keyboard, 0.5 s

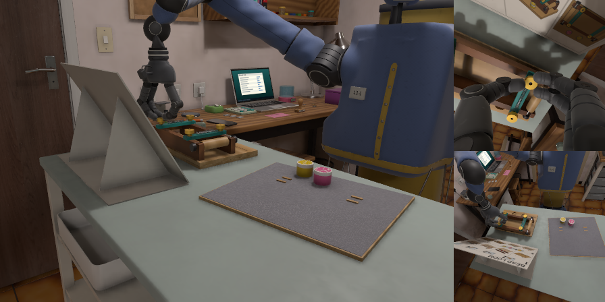R -201 226 1082, 0 100 -1, -84 0 54, 13, tips 0 -18 159, 15 16 161, -15 18 161. Base. Camera 319, 0 29 96, 100 0 0

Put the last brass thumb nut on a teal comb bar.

> a1 e51 x13 thumb 0 1 -1 index 0 -1 -1
